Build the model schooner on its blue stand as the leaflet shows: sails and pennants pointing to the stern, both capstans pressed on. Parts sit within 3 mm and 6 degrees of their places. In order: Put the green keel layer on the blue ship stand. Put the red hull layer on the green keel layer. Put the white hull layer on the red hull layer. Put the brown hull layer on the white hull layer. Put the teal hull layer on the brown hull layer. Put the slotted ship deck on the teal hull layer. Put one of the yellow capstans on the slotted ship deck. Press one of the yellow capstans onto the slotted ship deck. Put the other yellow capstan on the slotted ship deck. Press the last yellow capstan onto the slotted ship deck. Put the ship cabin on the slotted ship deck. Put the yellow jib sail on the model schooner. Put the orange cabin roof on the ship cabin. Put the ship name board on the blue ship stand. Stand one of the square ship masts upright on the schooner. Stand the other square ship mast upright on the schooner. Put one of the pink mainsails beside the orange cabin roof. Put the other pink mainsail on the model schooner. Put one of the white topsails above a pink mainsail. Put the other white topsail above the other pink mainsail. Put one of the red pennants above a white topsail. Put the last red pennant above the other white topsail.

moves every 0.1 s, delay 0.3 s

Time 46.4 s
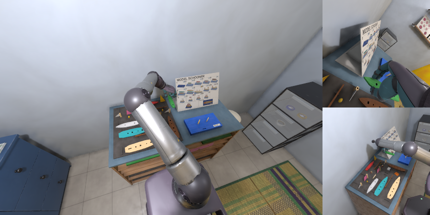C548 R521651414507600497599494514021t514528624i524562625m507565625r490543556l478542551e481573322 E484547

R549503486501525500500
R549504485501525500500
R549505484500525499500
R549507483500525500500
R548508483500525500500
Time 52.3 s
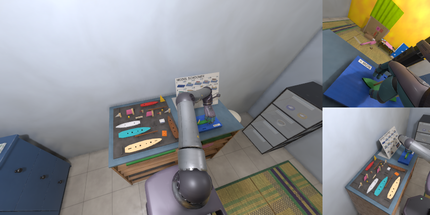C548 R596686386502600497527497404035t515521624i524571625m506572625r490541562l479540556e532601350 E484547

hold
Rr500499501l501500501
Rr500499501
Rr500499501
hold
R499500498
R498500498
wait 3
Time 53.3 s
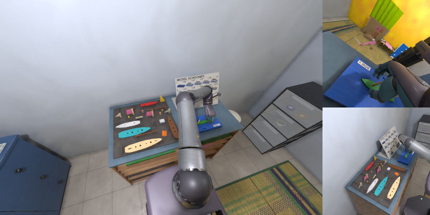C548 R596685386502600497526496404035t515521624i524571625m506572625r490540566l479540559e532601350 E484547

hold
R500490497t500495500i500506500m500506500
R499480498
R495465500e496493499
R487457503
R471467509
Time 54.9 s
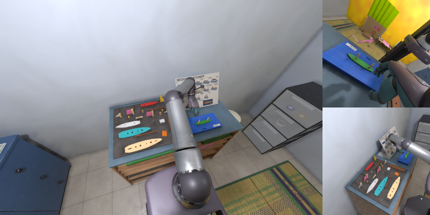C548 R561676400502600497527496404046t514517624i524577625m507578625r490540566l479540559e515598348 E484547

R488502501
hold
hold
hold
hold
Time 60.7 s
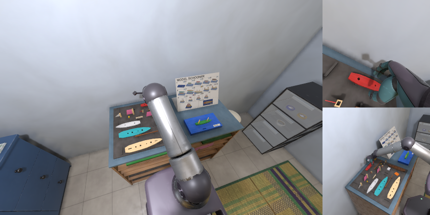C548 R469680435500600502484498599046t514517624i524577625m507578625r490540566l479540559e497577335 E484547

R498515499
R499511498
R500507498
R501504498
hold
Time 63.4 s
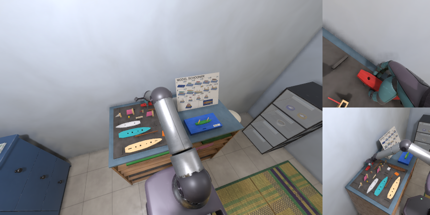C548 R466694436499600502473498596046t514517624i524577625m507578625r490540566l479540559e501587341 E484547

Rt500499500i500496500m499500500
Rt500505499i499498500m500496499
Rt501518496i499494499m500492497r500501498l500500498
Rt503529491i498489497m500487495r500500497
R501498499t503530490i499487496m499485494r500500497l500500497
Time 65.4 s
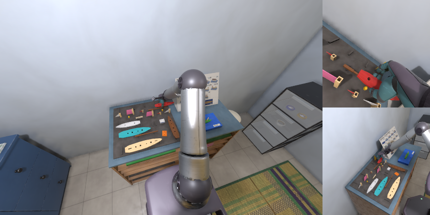C548 R506675417499600503473497596030t515524624i523569625m507570625r490542556l478542551e536558328 E484547

R565490467t502520494
R565491467
R566492467t501520495i499491498m499489496
R566494467
R566495467
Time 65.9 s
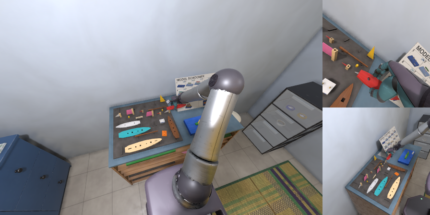C548 R531670405500600502473498596030t515524624i523569625m507570625r490543556l478542551e560553316 E484547

R566496467
R566497466500501500500
R566499466
R564501467t501519495i500492498
R555507471
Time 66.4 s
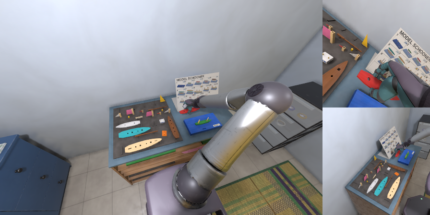C548 R556668393500600502473498596031t515524624i523569625m506570625r490543556l478542551e583556298 E484547

R544513477
R527517485
R514517492
R505514496
R501510497
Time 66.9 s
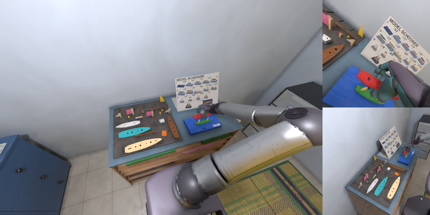C548 R578670382499600502474498596031t515524624i524569625m506570625r490543556l478542551e596564284 E484547

R500506498
R500504498
hold
hold
hold
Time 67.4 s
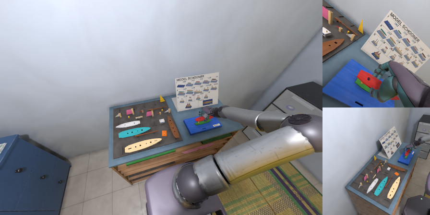C548 R580675381500600502474498596031t515524624i524569625m506570625r490543556l478542551e598566284 E484547

hold
hold
hold
R498500499
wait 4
R500501500500500499500
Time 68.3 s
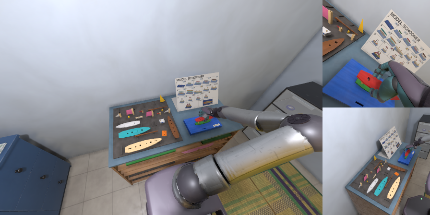C548 R580675381500600502474498596031t515524624i524569625m506570625r490543556l478542551e598566284 E484547

R501501502
R501502503500500498500
R501503502
R500505501t502519495i498492498m500490497
R500507500500500499500
R500511499
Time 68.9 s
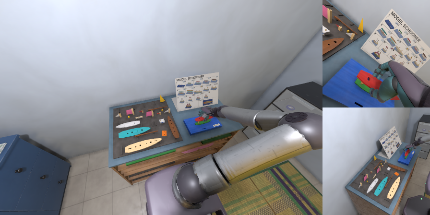C548 R580676382501600502474498596031t515524624i524569625m506570625r490543556l478542551e597566286 E484547

R500515499
R500519499
R500521498
R500522498
R499521498
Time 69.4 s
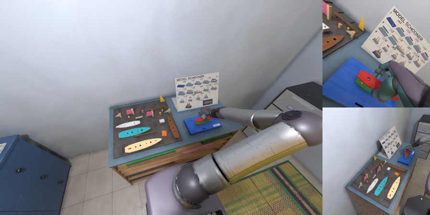C548 R581680382502600502474499596031t515524624i523569625m507570625r490543556l478542551e598568289 E484547

R499518499
R499514499
hold
hold
hold
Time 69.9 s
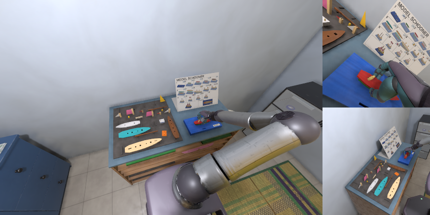C548 R581688382502600502474499596031t515524624i523569625m507570625r490543556l478542551e600573292 E484547

R500501498
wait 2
Rt502515497i500494499m499492498
R500499498t501505499i500498499m500497499
R499497499t500499500i500501500m500501500
R499495499t500497500i500503500m500503500
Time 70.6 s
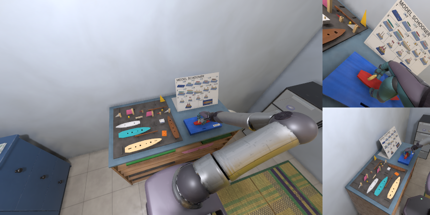C548 R581689382502600502473499596031t515524624i523569625m507570625r490543556l478542551e600573292 E484547

R497487499t500495500i500505500m500505500
R493480498t500485499i500515500m500515499r500498504l501498502
R475481498t500487500i500513500m500513500r500499503l500499503
R456486498t500492500r500498507l501498505
R439493498i500502500m500502500r500499504l500499504
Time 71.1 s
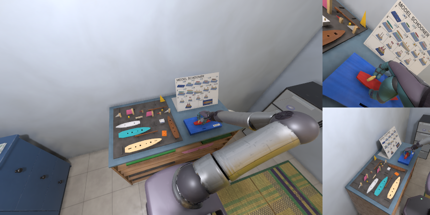C548 R580686382502600502474499596040t515519624i524574625m507574626r490543556l478542551e599572292 E484547

R432496498
R429498498500500501500r500500502l500500502
R429498497r500500502
R428499497r500500502l500500502
R428499497r500500502
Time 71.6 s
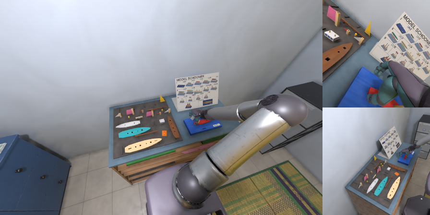C548 R559682382502600502473499596062t515508624i524585625m507585625r490541563l478539557e584559302 E484547

R428499498
R429498498r500499501l501500501
R428498498
R428499498
R427499498
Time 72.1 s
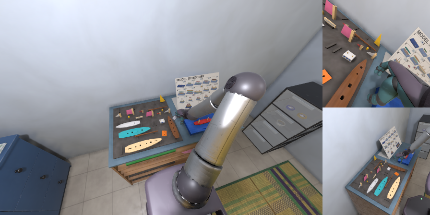C548 R530681382501600502474499596062t515508624i524585625m507585625r490541566l478539559e558551315 E484547

R427499497
R427499498501499501500
R427499498
R428499498
R428499498
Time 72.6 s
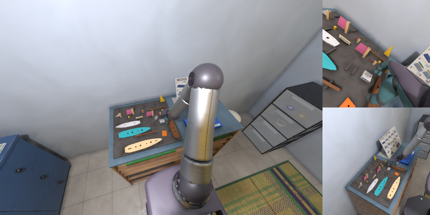C548 R502681381501600502474499596062t515508624i524585625m507585625r490540566l479539560e530549319 E484547

R428499497
R427499497
R427499497
R427499497
R427499498
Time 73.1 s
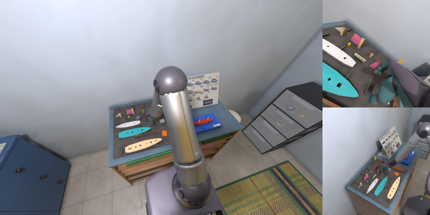C548 R474681381500600502473498596062t515508624i524585625m507585625r490540566l479539560e503550314 E484547

R427498498500500501500
R427498498
R429498497
R438505496
R451512496501499500500
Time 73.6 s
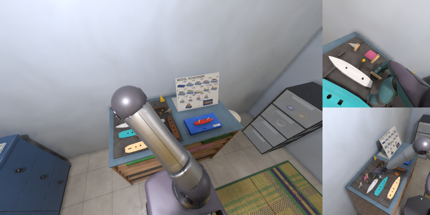C548 R446680381500600501474499597062t515508624i524585625m507585625r490540566l479539560e473560298 E484547

R470517497
R486517499
R496513499
R500510499
R501506499
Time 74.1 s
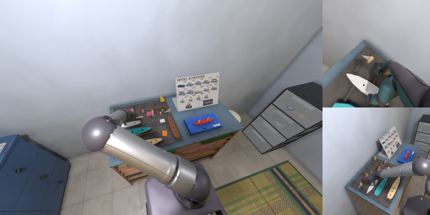C548 R428684380500600502473498596062t515508624i524585625m507585625r490540566l479539560e457574287 E484547

R502504499
hold
R502501499
hold
hold
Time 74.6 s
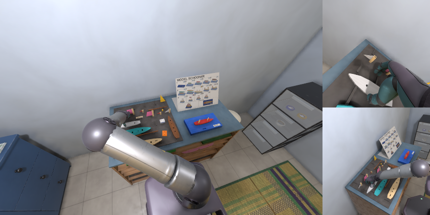C548 R428687380500600502473498596062t515508624i524585625m507585625r490540566l479539560e457575288 E484547

hold
hold
R503500500
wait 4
B500503500
B500512500
B501526499
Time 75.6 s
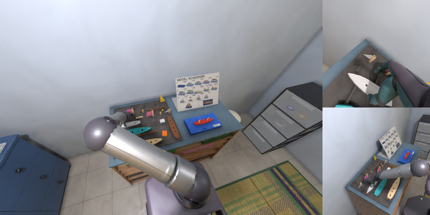C548 R428687381500600502473498596062t515508624i524585625m507585625r490540566l479539560e457575288 E484547

B502539499
B502549499
B502555499
B503557499
B503555499
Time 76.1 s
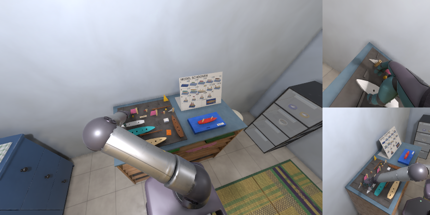C548 R427687381499600502473498596062t515508624i524585625m507585625r490540566l479539560e459575289 E484547

B502550499
B502541499
B502530499
B501517500
hold
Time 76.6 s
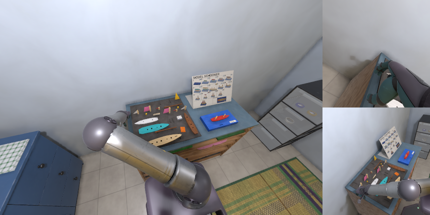C548 R429687381500600502473498596062t515508624i524585625m507585625r490540566l479539560e459575288 E484547

hold
hold
hold
hold
hold
